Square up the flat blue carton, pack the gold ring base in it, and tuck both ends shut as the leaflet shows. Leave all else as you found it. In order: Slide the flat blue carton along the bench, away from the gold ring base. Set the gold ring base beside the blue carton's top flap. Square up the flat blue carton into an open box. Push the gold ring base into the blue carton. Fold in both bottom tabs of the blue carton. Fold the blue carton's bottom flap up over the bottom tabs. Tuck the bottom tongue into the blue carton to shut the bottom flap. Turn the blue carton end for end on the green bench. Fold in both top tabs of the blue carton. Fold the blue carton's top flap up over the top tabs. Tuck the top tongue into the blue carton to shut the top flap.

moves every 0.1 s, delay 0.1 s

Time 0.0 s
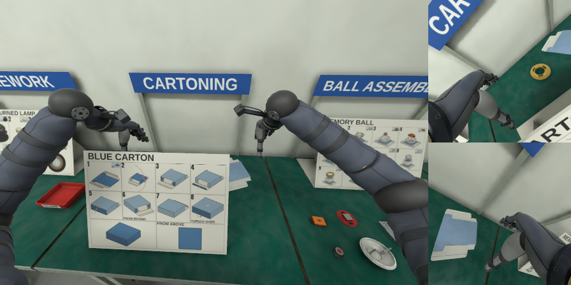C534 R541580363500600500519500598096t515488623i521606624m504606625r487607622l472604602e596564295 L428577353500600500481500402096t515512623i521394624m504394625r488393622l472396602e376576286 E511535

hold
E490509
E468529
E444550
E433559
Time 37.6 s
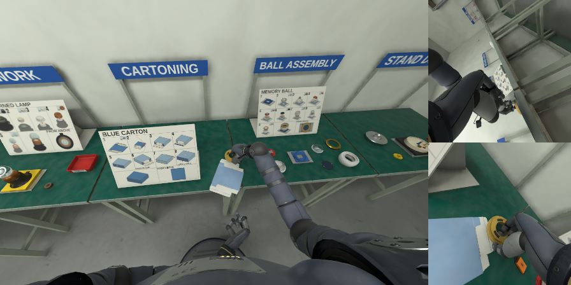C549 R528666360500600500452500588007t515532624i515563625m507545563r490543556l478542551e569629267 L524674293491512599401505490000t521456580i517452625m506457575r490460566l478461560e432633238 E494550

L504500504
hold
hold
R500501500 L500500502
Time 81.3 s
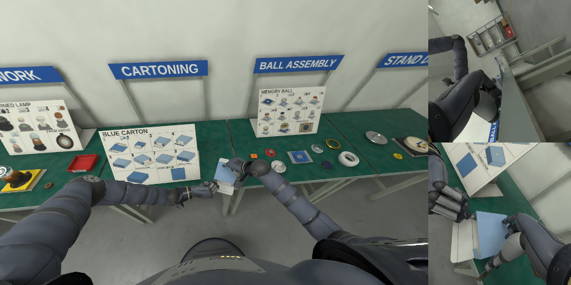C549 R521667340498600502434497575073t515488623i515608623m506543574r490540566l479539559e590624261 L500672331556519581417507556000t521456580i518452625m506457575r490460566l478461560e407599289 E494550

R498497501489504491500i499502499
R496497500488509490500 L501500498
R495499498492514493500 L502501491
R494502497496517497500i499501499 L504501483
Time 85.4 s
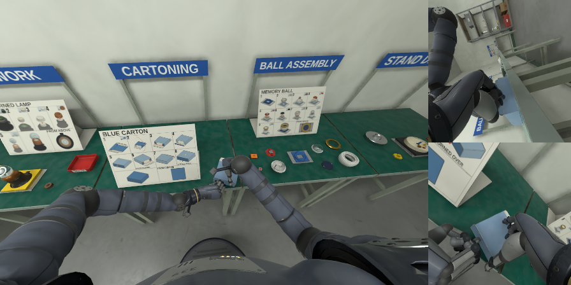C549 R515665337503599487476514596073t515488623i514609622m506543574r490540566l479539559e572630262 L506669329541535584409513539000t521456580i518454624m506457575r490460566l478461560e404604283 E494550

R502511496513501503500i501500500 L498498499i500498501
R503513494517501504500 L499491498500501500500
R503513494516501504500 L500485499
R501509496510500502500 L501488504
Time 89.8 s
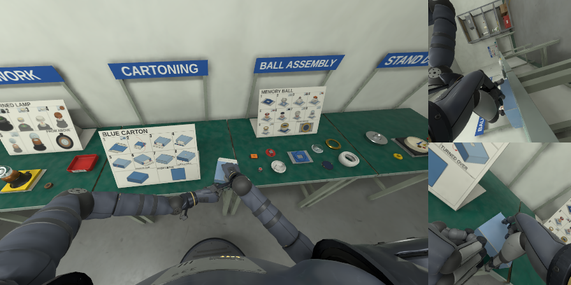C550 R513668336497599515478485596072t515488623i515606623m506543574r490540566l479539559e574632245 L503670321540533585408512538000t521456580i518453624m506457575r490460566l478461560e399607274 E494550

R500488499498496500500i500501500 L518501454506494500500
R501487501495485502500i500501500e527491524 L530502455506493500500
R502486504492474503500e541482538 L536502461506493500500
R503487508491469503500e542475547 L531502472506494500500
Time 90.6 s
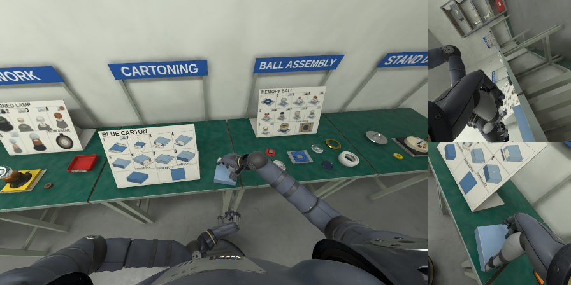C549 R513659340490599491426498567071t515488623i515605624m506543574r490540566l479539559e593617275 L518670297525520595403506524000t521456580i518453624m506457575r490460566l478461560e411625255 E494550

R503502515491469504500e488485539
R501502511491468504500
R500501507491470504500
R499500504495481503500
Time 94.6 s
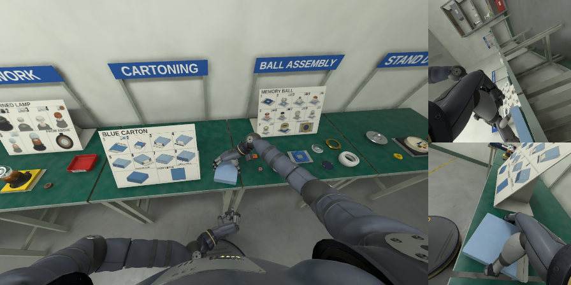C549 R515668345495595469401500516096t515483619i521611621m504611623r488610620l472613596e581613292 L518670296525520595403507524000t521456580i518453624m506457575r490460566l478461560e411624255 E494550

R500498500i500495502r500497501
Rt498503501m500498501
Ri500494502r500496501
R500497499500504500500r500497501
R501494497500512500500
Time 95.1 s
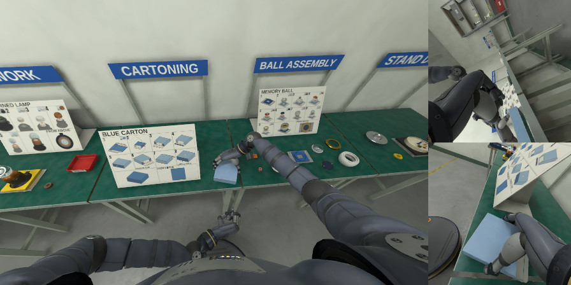C549 R515667345495595469401500517096t516483620i520611621m504610623r487609620l472613596e582612291 L518670296525520595403507524000t521456580i518453624m506457575r490460566l478461560e411624254 E494550

R502493494500521500500
R503495491500529500500
R503497490500535500500
R503500489500539500500
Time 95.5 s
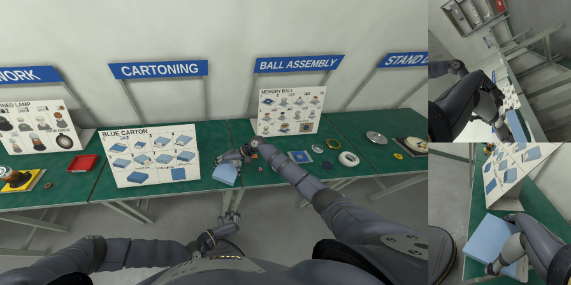C549 R515665342485595473413500549096t515483620i520611621m504610623r487609620l472613596e592616279 L518670296525520595403507524000t521456580i518453624m506457575r490460566l478461560e411624255 E494550

R502500489500542500500
R502500489500545500500e495521451
R501500490500546500500e476528447
R501500492500547500500
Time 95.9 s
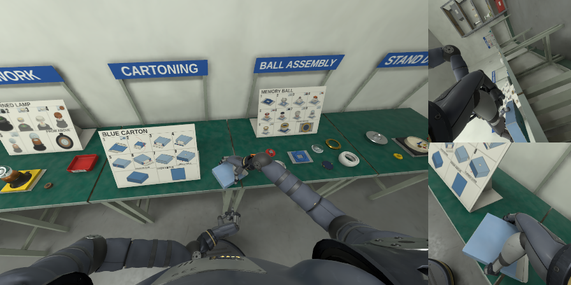C549 R516665338472595488459500591096t515483620i520611621m504610623r487609620l472613596e590624259 L518670296525520595403507524000t521456580i518453624m506457575r490460566l478461560e411624254 E494550

R500500494500547500500
R501501495499547499500t497504501r501497501e440521461
R500502496498547499500e451512482
R499502498499547499500e464506503
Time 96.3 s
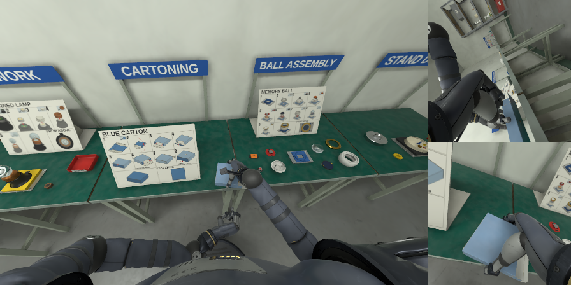C549 R517664337470595508527500596096t515483620i521611621m504610623r488609620l472613596e569633243 L518670297525520595403507524000t521456580i518453624m506457575r490460566l478461560e411624255 E494550

R497502501500546499500e471503519
R497502502500544499500e473501530
R497503503499542499500e469500530
R496504503499538500500e461498524
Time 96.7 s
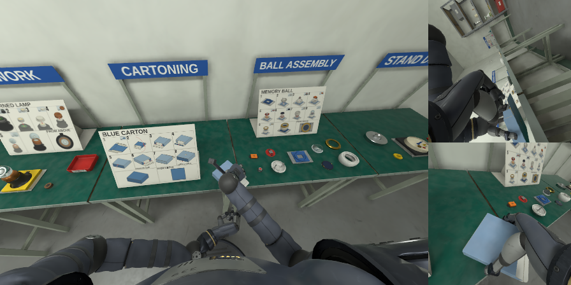C549 R516665337479595524576500565096t514483620i521611621m504610623r488609620l472613596e560634249 L518670296525520595403507524000t521456580i518453624m506457575r490460566l478461560e411624255 E494550

R495506503499532500500e468496523
R496508502499525499500e481495525
R499509502499518499500e491495522
R500509501499512500500e494496515
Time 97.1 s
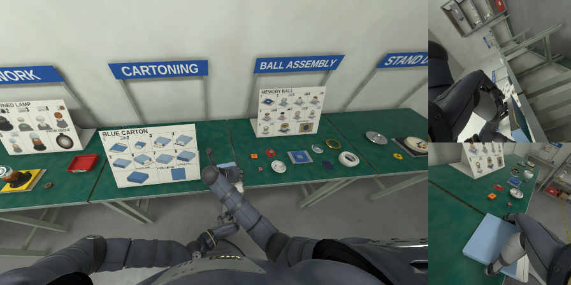C549 R516668339495595531598500519096t514483620i521611621m504610623r488609620l472613596e547632261 L519670296525520595403507524000t521456580i518453624m506457575r490460566l478461560e412624255 E494550

R499508501499507500500t499503501r500497501e498498509
R499507500e501499506
R500505500e504499504
R501504500
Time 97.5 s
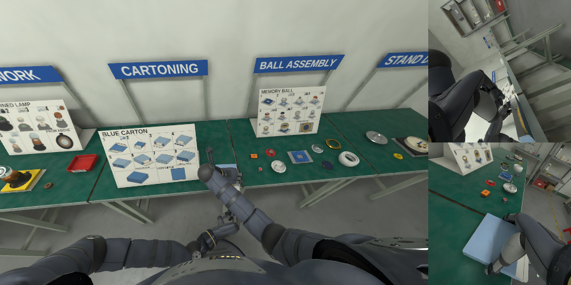C549 R516671339497595531600499510096t514483620i521611621m504610623r488609620l472613596e547631264 L518670296525520595403507524000t521456580i518453624m506457575r490460566l478461560e411624255 E494550

hold
R500502500500500501500
hold
hold
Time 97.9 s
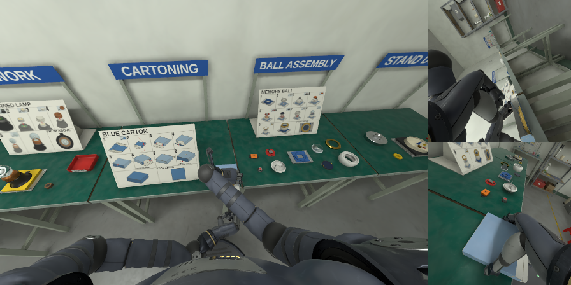C549 R516672340498595531600499509096t514483620i521611621m504610623r488610620l472613596e547631265 L518670297525520595403507524000t521456580i518453624m506457575r490460566l478461560e411624255 E494550

R500500500500500500500
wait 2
Rt500504501
Rt500503500i500496501m500499500
Rt500501500i500499500r500499500
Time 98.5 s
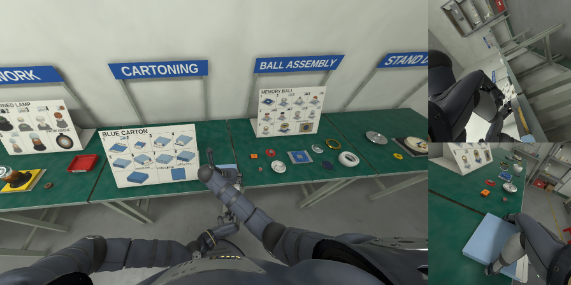C549 R516671339498595531600499509096t515483620i521611621m504609623r488609620l472613596e547631265 L518670296525520595403507524000t521456580i518453624m506457575r490460566l478461560e411624255 E494550

Rt499499500i500501500m500501500r500501500
Rt499497499i500502499m500502499r500502499l500502498
Rt499497498i500503498m500504498r500503498l500504497
Rt500496498i500504497m500505497r500504497l500505496
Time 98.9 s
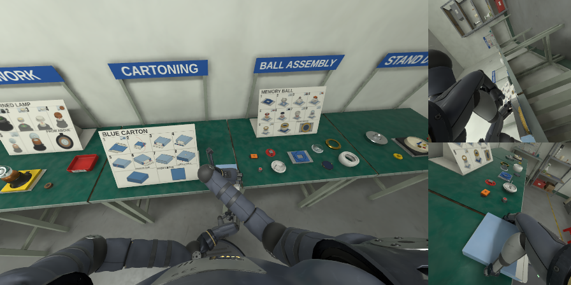C549 R516672339498595531600499509096t515481619i521613620m504611623r488611620l472613596e547631264 L518670296525520595403507524000t521456580i518453624m506457575r490460566l478461560e411624255 E494550

Rt499495497i500505497m500507495r500508495
Rl500499500
hold
Rt501500499r500501499
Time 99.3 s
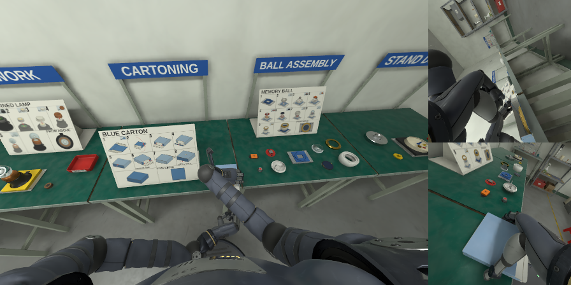C549 R516672339498595531600499509096t514475616i521618617m504618618r488619615l472615594e547631264 L518670296525520595403507524000t521456580i518453624m506457575r490460566l478461560e411624255 E494550

R500499500
R500493500t501500500
R500485500
R500476500
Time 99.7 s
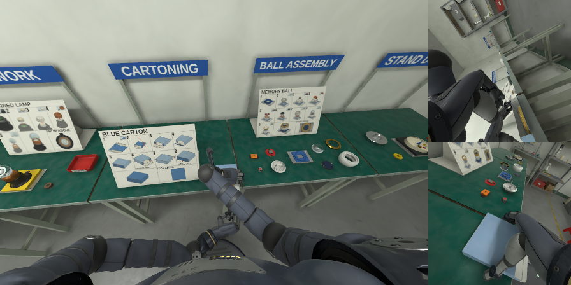C549 R516670339498595531600499509096t515475616i521618617m504619617r487619614l472613596e547631265 L518670296525520595403507524000t521456580i518453624m506457575r490460566l478461560e411624255 E494550

R500470500499498500500
R501476501498489499500
R502487501497477496500e527500505
R503493501495465494500e541498506
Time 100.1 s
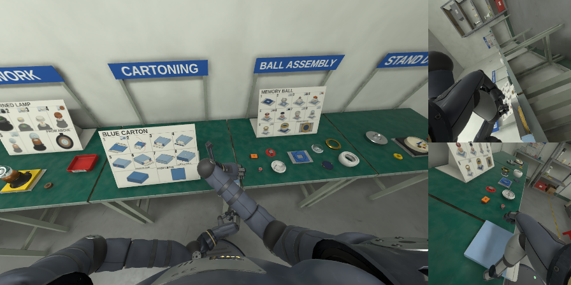C549 R516659339495596529598498521096t515475616i521618617m504619617r487619614l472613596e553631267 L519670296525520595403507524000t521456580i518453624m506457575r490460566l478461560e412624255 E494550

R503492501493456493500e549495507
R503492501493452492500e553491508
R502493500493451492500e553486511
R502494500493451492500e551481513
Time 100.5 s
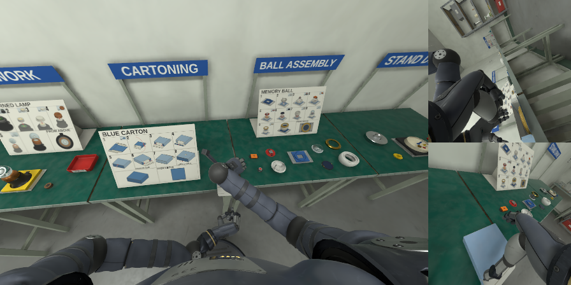C549 R517656339492599515565493576096t515475616i521618617m504619617r487619614l472613596e574627271 L518670296525520595403507524000t521456580i518453624m506457575r490460566l478461560e411624255 E494550

R501495501493451492500e549476515 L500500501
R502497501494451493500e546472516 L499500512
R502499501494451494500 L498500525
R503503500495450496500 L497500531
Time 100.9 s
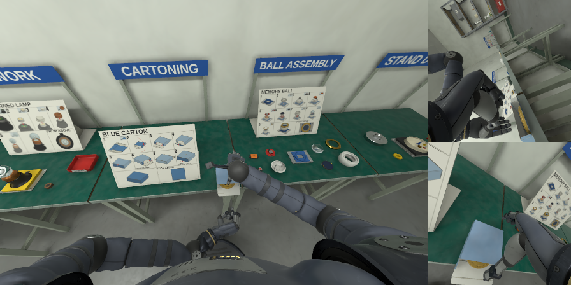C549 R518655339498600503505497600096t515475616i521618617m504619617r488619614l472613596e589619276 L518670298525520595403507524000t521456580i518453624m506457575r490460566l478461560e411624256 E494550

R503506500496451498500 L497500530
R504508500497457499500 L498500519
R503508501498464500500 L499500507
R502507501499472500500
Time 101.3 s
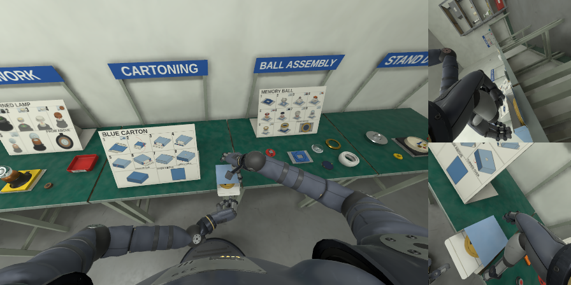C550 R519657338504600497439505579096t515475616i521618617m504619617r488619614l472613596e603606282 L517670310525520595403507524000t521456580i518453624m506457575r490460566l478461560e412622261 E494550

R501506501499480500500
R500504500499489500500
hold
R500500500
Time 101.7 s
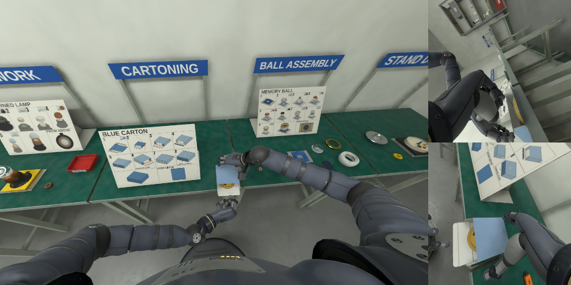C550 R520660338505600497417506556096t515475616i521618617m504619617r488619614l472614595e605601286 L517670310525520595403507524000t521456580i518453624m506457575r490460566l478461560e412622261 E494550

hold
hold
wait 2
L500500499
hold
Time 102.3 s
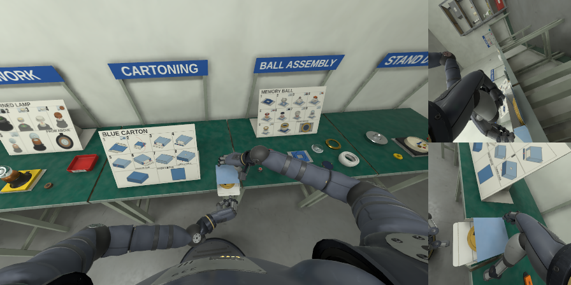C549 R520660338505600497418506556096t515475616i521618617m504619617r488619614l472614595e605601286 L517670310525520595403507524000t521456580i518453624m506457575r490460566l478461560e412622261 E494550

hold
R500500500
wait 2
Rt500502502i498497502m500484503r500493502
Rt502506505i497493505m500453496r500461503l501484509
Rt501510506i496489506m501435474r501430481l504449508
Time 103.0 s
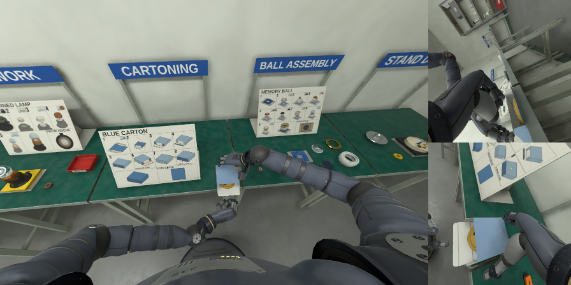C549 R520660338505600497418506556096t515477618i519616619m504597620r487605617l472610599e605601286 L517670310525520595403507524000t521456580i518453624m506457575r490460566l478461560e412622261 E494550

Rt503510505i496490505m502448460r502435456l506430482
Rt499507503m502476467r502465453l505447454
Rm501492482r502492472l502481460
Rm500497492r501499491l501499480
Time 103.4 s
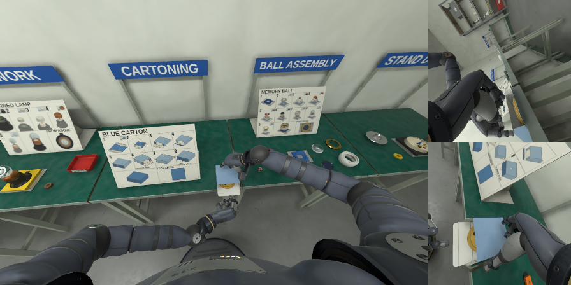C549 R520660338505600497418506556073t516487623i515606624m506545578r489540569l478539566e605601286 L517670310525520595403507524000t521456580i518453624m506457575r490460566l478461560e412622261 E494550

Rm500498496l501500497
R500503500499500499500r500500498l501500497 L499502504500501500500
R500510499498502497500 L498506512500503500500
R500514499497503495500r500500499l500500498 L497508518
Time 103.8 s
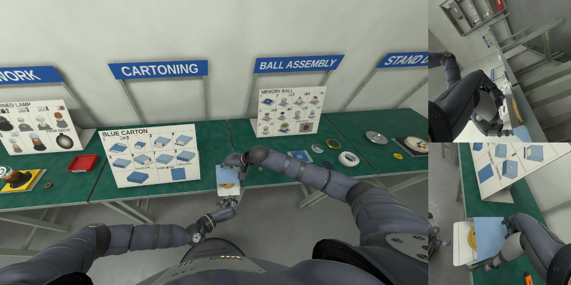C549 R520661338507600495418508557072t515488623i515606624m506543575r490540566l479539560e604601286 L517672312527520594404507526000t521456580i518453624m506457575r490460566l478461560e412621264 E494550

R500513500497502495500 L498508519
R499508501498501497500 L499506518500501500500
L499503518
L499502519
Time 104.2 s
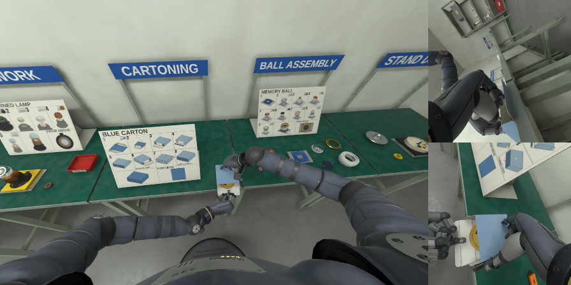C549 R520664338511599493420513558072t515488623i515606624m506543575r490540566l479539560e602603288 L516674320528519594404507527000t521456580i518453624m506457575r490460566l478461560e414620269 E494550

L499501518
L504499510
L514496493
L525493481
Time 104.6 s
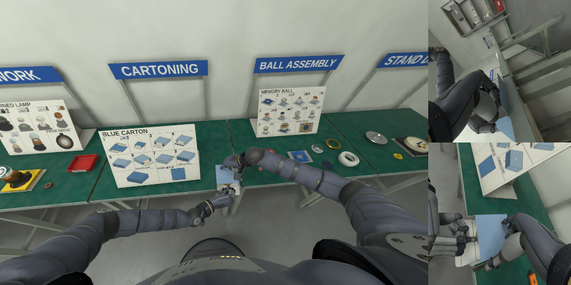C549 R520664338510599493420513558072t515488623i515605624m506543575r490540566l479539560e602603287 L518674323528520594404507528000t521456580i518453624m506457575r490460566l478461560e416620270 E494550

L533492480
Ri501501500 L533494487
L527498498e522505501
Ri501500500 L517501508
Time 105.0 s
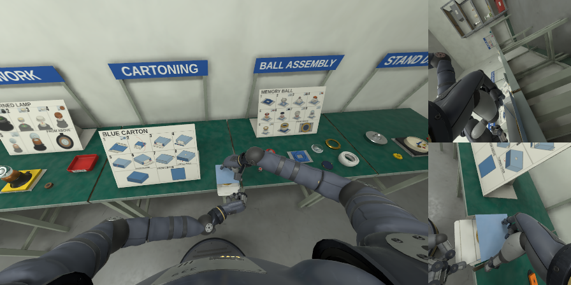C549 R520664338511599493420513559072t515488623i515606624m506543575r490540566l479539560e602603287 L530671318528520594404507527000t521456580i518453624m506457575r490460566l478461560e423624267 E494550

L507502514
L498502513
R501503499 L490501508
L485501504
